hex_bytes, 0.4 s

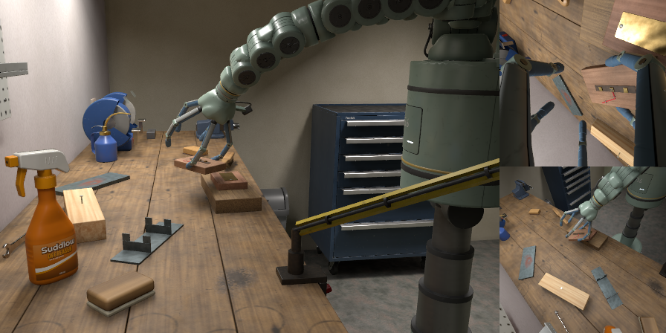R -159 235 1223, -52 74 44, -45 20 -87, 115, tips 0 -60 191, 67 -22 191, 41 57 191, -36 49 191, -58 -19 191. Camera 375, 0 23 97, 100 -1 0

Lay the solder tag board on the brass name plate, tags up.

945650759A3D8C4A7772F800800800800800800800800800800800800800800800
